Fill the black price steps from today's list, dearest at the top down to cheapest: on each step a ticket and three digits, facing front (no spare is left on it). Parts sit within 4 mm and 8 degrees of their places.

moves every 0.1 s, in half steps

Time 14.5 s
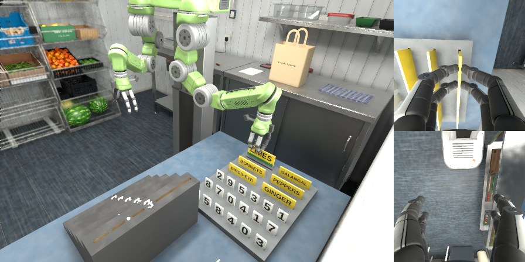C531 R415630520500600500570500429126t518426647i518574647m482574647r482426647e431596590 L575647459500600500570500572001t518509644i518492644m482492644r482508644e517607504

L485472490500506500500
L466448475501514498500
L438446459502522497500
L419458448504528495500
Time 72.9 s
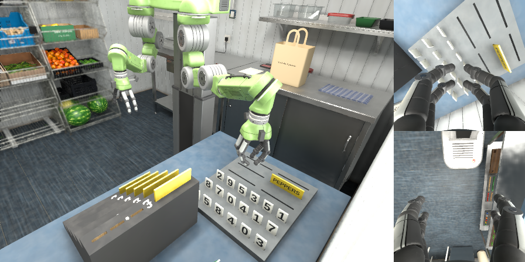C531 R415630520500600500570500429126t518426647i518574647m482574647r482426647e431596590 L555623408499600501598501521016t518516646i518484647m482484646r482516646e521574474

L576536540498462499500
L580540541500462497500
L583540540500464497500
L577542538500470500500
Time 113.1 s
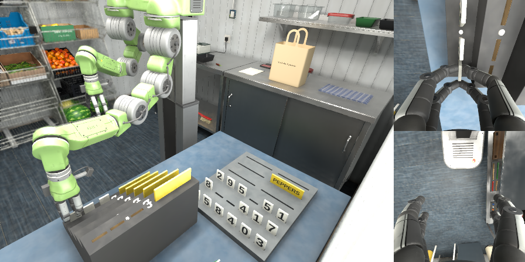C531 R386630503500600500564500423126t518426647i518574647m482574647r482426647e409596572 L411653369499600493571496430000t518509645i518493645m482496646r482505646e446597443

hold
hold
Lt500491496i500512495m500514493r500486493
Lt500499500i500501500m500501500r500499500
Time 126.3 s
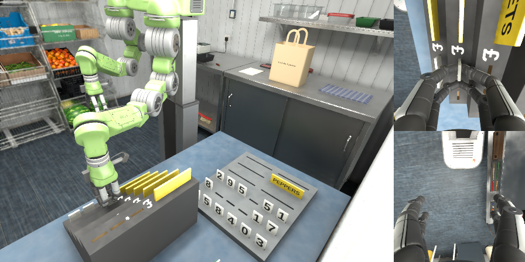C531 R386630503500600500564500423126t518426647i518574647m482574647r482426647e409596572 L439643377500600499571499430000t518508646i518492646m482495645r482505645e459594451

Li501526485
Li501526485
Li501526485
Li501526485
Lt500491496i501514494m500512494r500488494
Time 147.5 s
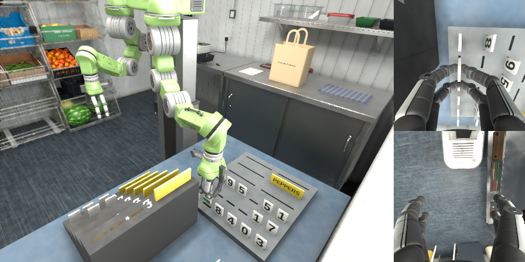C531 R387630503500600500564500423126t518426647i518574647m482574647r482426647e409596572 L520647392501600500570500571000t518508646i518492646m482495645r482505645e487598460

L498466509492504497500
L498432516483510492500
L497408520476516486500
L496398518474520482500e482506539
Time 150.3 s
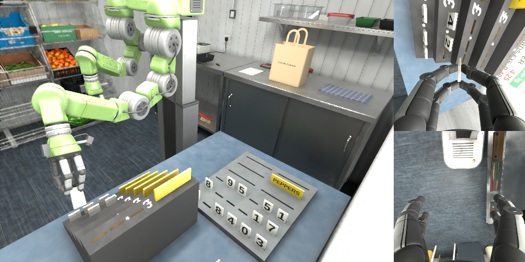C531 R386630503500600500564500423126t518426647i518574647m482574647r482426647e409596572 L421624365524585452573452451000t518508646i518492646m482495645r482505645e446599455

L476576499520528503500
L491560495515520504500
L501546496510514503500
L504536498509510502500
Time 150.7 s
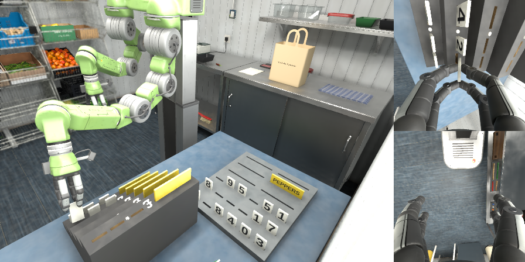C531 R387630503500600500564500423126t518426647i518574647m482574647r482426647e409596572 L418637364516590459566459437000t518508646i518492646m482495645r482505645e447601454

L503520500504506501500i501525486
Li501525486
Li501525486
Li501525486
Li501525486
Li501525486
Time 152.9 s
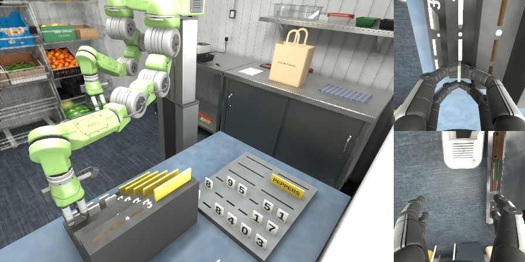C531 R387630504500600500564500423126t518426647i518574647m482574647r482426647e409596572 L421643360499600500570501428000t518507646i518492646m482495645r482505645e448585432

Lt500487494i501520490m500517491r500483491
Lt500496498i501507497m500506497r500494497
Lt500501500i500499500m500499500r500501500
Lt500501500i500499500m500499500r500501500
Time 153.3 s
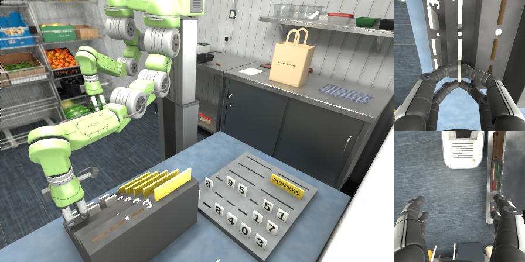C531 R387630503500600500564500423126t518426647i518574647m482574647r482426647e409596572 L422644360499600500570501428003t518509646i518490647m482494646r482507646e448585432

Lt500501500i500498500m500498500r500501500
Lt500502500i500498500m500498500r500502500
hold
hold
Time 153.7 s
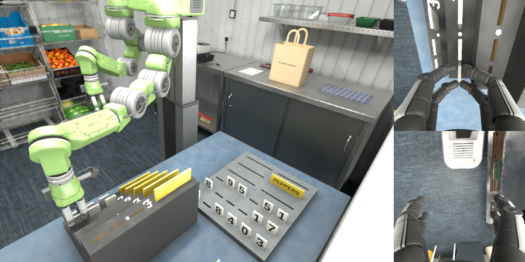C531 R387630503500600500564500423126t518426647i518574647m482574647r482426647e409596572 L421644360499600500570501428007t518511646i518488647m482492646r482509646e448585432

Lt500502500i500498500m500496500r500504500
L499492504t500502500i500498500m500495501r500505501
L499484504t500502500
L503464502500498500500t500503500i500497500m500495501r500505501
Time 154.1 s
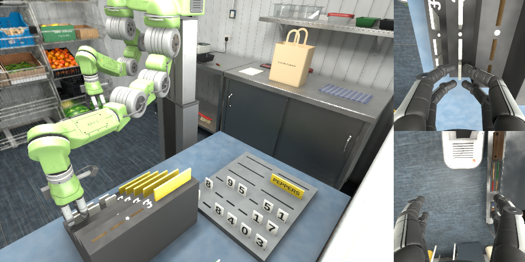C531 R387630503500600500564500423126t518426647i518574647m482574647r482426647e409596572 L421642360500600500570500428011t518513646i518486647m482487646r482513646e448585432

L512442497499492502500
L534426489499486502500e514470488
L557422479499480502500
L580428474499474502500
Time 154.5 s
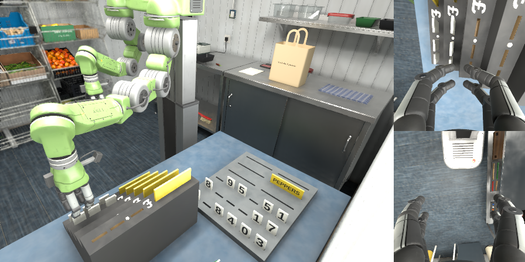C531 R386630503500600500564500423126t518426647i518574647m482574647r482426647e409596572 L430627356498600499578500437015t518515646i518484647m482484647r482516647e452579431

L592442474499470502500
L602454474497470500500
L606462477497470500500
L609472479497468500500
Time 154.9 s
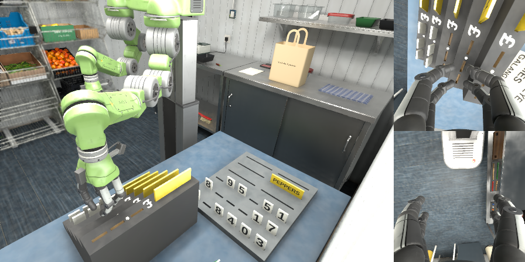C531 R387630503500600500564500423126t518426647i518574647m482574647r482426647e409596572 L452618350498600497590501456015t518515646i518484647m482484647r482516647e461573428

L611480483497468500500
L612486487496466502500
L614492491494466501500
L615498494496466499500
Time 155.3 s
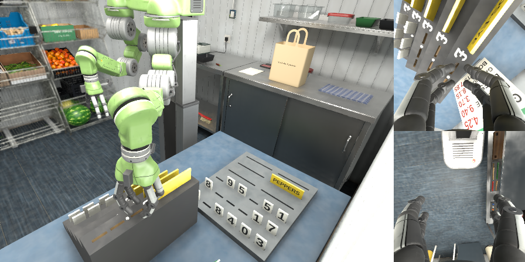C531 R387630503500600500564500423126t518426647i518574647m482574647r482426647e409596572 L476616347498600493598501480015t518515646i518484647m482484647r482516647e473571427

L614502498496464499500
L614508501496464499500
L613512506496464499500
L613516508496464499500e549516503
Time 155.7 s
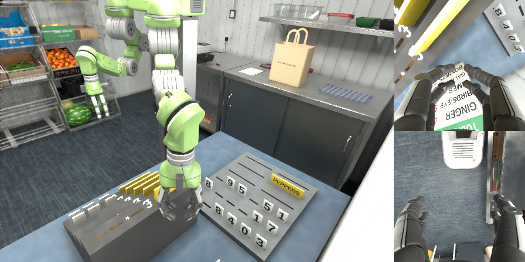C531 R387630503500600500564500423126t518426647i518574647m482574647r482426647e409596572 L500618347500600491600501506015t518515646i518484647m482484647r482516647e483571427

L612518513496464499500e550518504
L610524516496466499500
L609526517495466496500
L607530523495466496500
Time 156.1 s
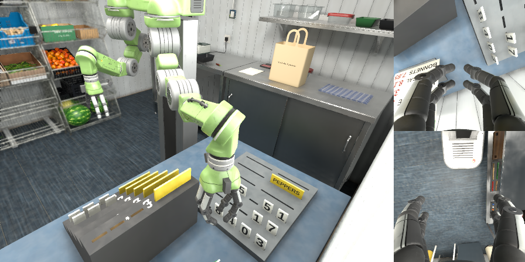C531 R387630503500600500564500423126t518426647i518574647m482574647r482426647e409596572 L524624350503599489595500531015t518515646i518484647m482484647r482516647e494575428

L605532525497466498500
L603538528496468499500
L603540531495468496500
L599544536497470498500
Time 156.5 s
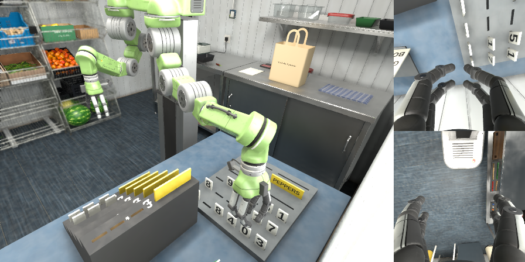C531 R387630503500600500564500423126t518426647i518574647m482574647r482426647e409596572 L546633356507599488585500553015t518515646i518484647m482484647r482516647e504577431

L597544536497472498500
L588548537497474498500
L579548535497476498500
L562542531498480496500
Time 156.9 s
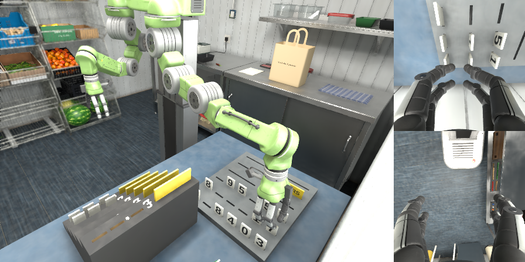C531 R387630503500600500564500423126t518426647i518574647m482574647r482426647e409596572 L565643363510599488573501568015t518515646i518484647m482484647r482516647e512579434

L543532524498486496500
L525524517
L514516511498498499500
L507510508
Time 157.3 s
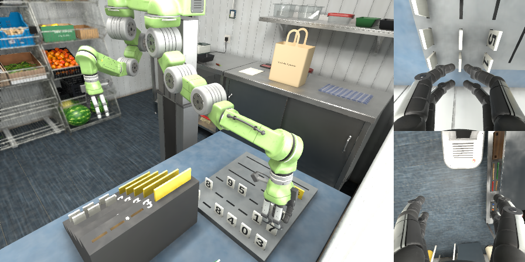C531 R387630503500600500564500423126t518426647i518574647m482574647r482426647e409596572 L570648366512598488570500571015t518515646i518484647m482484647r482516647e515580435

hold
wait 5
L498496503
hold
hold
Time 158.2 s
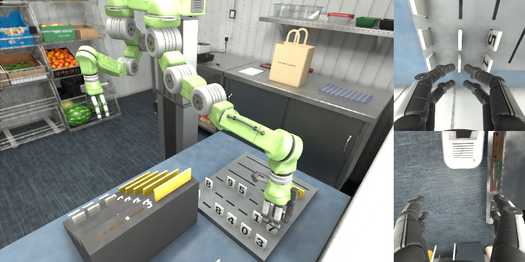C531 R387630503500600500564500423126t518426647i518574647m482574647r482426647e409596572 L570648366512598488570500571015t518515646i518484647m482484647r482516647e515581435

hold
L499512502
L499526502t500499500i500502500m500502500r500498500
L498530503t500497499i500506498m500506498r500494498
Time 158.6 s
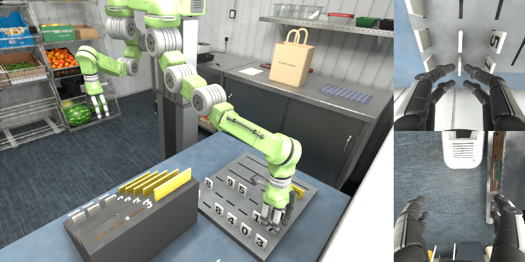C531 R387630503500600500564500423126t518426647i518574647m482574647r482426647e409596572 L570652366512599488570500571014t518515646i518485647m482485647r482515647e516581435

L499522502t500499500i500502500m500501500r500498500
L499512502t500497499i500506498m500506498r500495498
Lt500501501i500498501m500498501r500502501
L499498504
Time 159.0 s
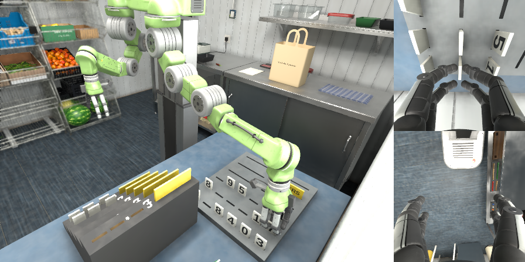C531 R387630503500600500564500423126t518426647i518574647m482574647r482426647e409596572 L570655366512598488570500571009t518513646i518488646m482488646r482512646e516582435

Lt500499501i500501501m500500501r500500501
Lt500496500i500504500m500504500r500496500
L499498502t500495500i500505500m500505500r500495500
Lt500495500i500505500m500505500r500495500
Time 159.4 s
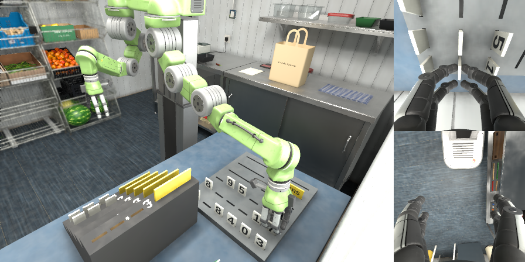C531 R387630503500600500564500423126t518426647i518574647m482574647r482426647e409596572 L570655366512598488570500571004t518510647i518490647m482490647r482510646e516582435

Lt500497500i500505500m500505500r500495500
Lt500501500i500500499m500505500r500495500
Lt500495498i500507497m500505498r500495498
Lt500488495i500516492m500514493r500486493
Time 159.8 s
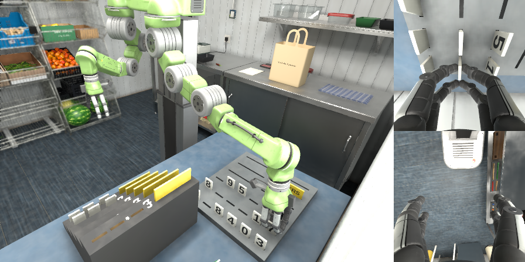C531 R387630503500600500564500423126t518426647i518574647m482574647r482426647e409596572 L570655366512598488570500571002t518510647i518491647m482494647r482506647e516582435

Lt500481491i500525487m500522487r500478487
Lt500481490i500526485m500523485r500477485
Li500527485m500524486r500477486
hold
Lm500523487
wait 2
L499492504
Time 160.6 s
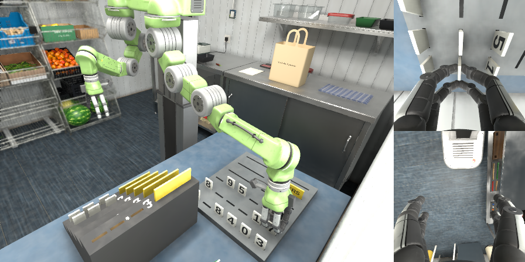C531 R387630503500600500564500423126t518426647i518574647m482574647r482426647e409596572 L570655366512598488570500571000t518508646i518492646m482495645r482505645e516582435

L499484504
L499480502
L499480502
L499482502
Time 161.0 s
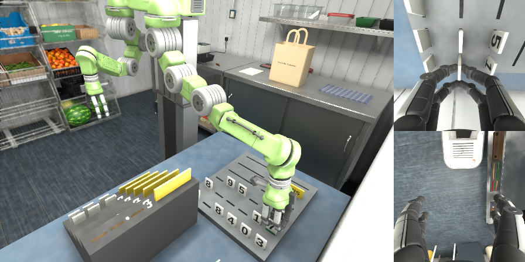C531 R387630503500600500564500423126t518426647i518574647m482574647r482426647e409596572 L570651366512598488570500571000t518508646i518492646m482495645r482505645e515582435

L499482504
L499478504
L499476504
L499482502
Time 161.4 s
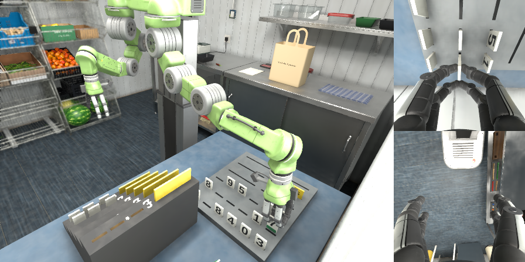C531 R387630503500600500564500423126t518426647i518574647m482574647r482426647e409596572 L570648366512598487570500571000t518508646i518492646m482495645r482505645e515581435

hold
hold
hold
L494464508501506498500
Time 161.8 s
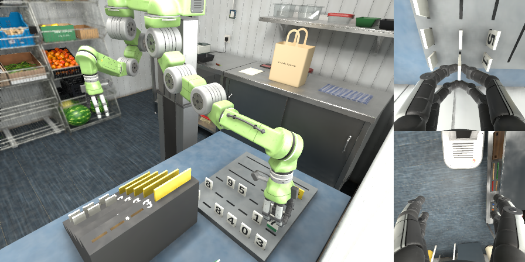C531 R387630503500600500564500423126t518426647i518574647m482574647r482426647e409596572 L570646366512599488571500571000t518508646i518492646m482495645r482505645e515580435

L487430513502512497500
L470410525502520494500e475510521
L453410537502526494500
L435414546502530494500
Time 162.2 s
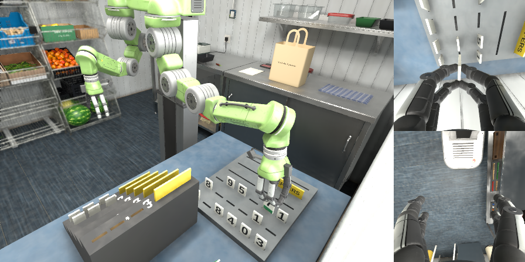C531 R387630503500600500564500423126t518426647i518574647m482574647r482426647e409596572 L563628371515598486580496559000t518508646i518492646m482495645r482505645e510582440

L424424547503532492500
L413436548502534491500
L409444547502534491500
L403452545503536492500
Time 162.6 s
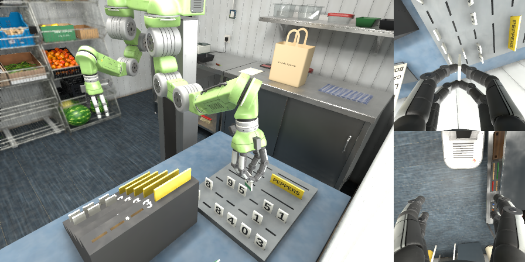C531 R387630503500600500564500423126t518426647i518574647m482574647r482426647e409596572 L545615381518597483592489538000t518508646i518492646m482495645r482505645e498587450

L398458542503538492500
L393466538501538493500
L391470534499538492500
L388474528499538492500
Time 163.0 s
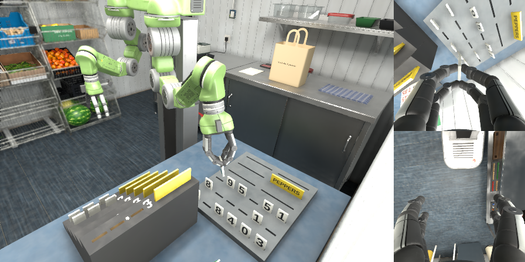C531 R387630503500600500564500423126t518426647i518574647m482574647r482426647e409596572 L522608388520595477598482512000t518508646i518492646m482495645r482505645e486589461

L387480523499538492500e454520535
L385486516498540493500e459524529
L384490510498540493500e462520529
L384494508498538493500
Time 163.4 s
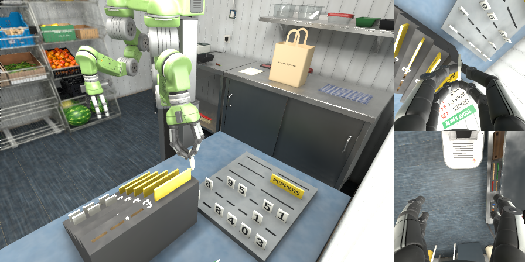C531 R387630503500600500564500423126t518426647i518574647m482574647r482426647e409596572 L498605390519593469596476485000t518508646i518492646m482495645r482505645e476594468

L383498502495538493500
L384502495495538493500
L386508489494538495500
L390514481494536495500
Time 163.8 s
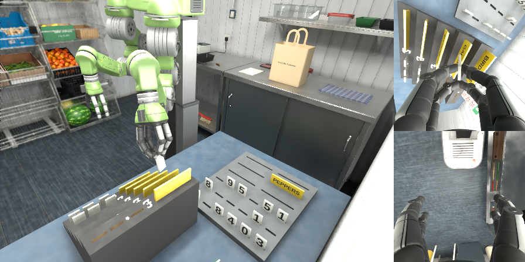C531 R387630503500600500564500423126t518426647i518574647m482574647r482426647e409596572 L474606388515591461587469462000t518508646i518492646m482495645r482505645e470598471

L392522475494536495500
L395530468492534497500
L403538464491532498500
L420550459492530497500
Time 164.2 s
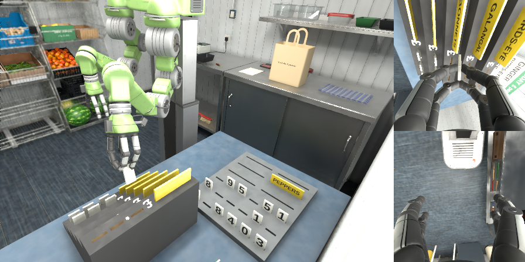C531 R386630503500600500564500423126t518426647i518574647m482574647r482426647e409596572 L453614380508588454575464444000t518508646i518492646m482495645r482505645e464604468

L437560460494528498500
L462558467493522499500
L485548478494514501500
L499536489497508500500
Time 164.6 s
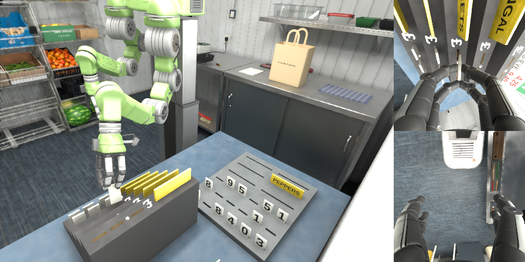C531 R386630503500600500564500423126t518426647i518574647m482574647r482426647e409596572 L445625373502587451566461435000t518508646i518492646m482495645r482505645e463610467

L504526495
L506514499
hold
hold
hold
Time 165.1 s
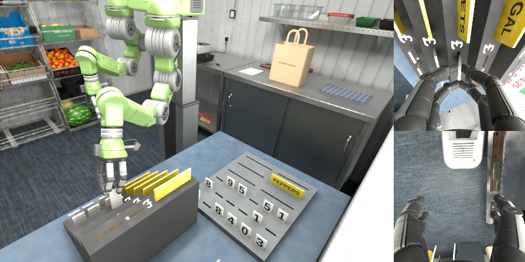C531 R386630503500600500564500423126t518426647i518574647m482574647r482426647e409596572 L446628372502587450565461435000t518508646i518492646m482495645r482505645e463612468

hold
hold
hold
L502498504
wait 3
L503502502499500502500
L503508502
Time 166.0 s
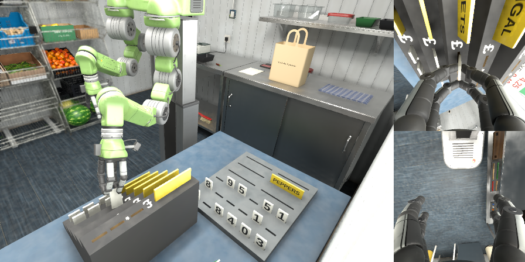C531 R386630503500600500564500423126t518426647i518574647m482574647r482426647e409596572 L446628372502587450565461435000t518508646i518492646m482495645r482505645e464612468

L502508507
L501504508503500502500
L504500501515498507500
L509498492527496511500
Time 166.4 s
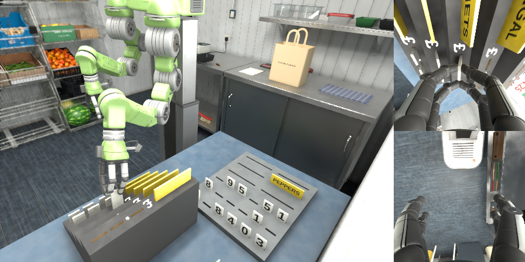C531 R386630503500600500564500423126t518426647i518574647m482574647r482426647e409596572 L446630373500589454567466434000t518508646i518492646m482495645r482505645e464611467

L512498482534496515500
L512502479536496516500
L510510477536496513500
L509516479534498512500
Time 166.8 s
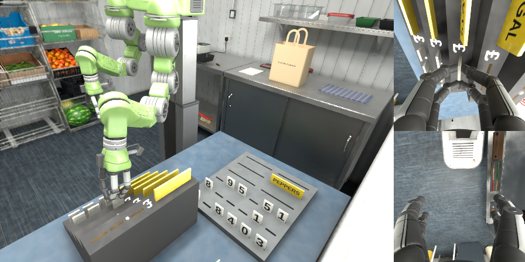C531 R386630503500600500564500423126t518426647i518574647m482574647r482426647e409596572 L448631369491597477571490430000t518508646i518492646m482495645r482505645e465601453

L507512488522500507500
hold
hold
hold
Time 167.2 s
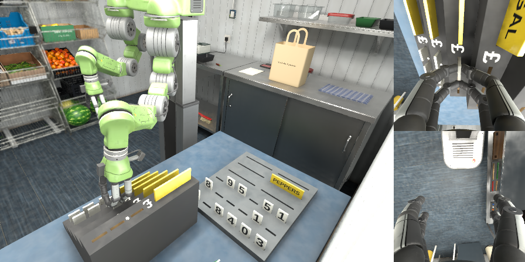C531 R387630503500600500564500423126t518426647i518574647m482574647r482426647e409596572 L449633367488598487571500430000t518508646i518492646m482495645r482505645e465597448

hold
Lt500486493i500520490m500518490r500482490
Lt500495498i500507497m500506497r500494497
L499498502t500501500i500499500m500499500r500501500
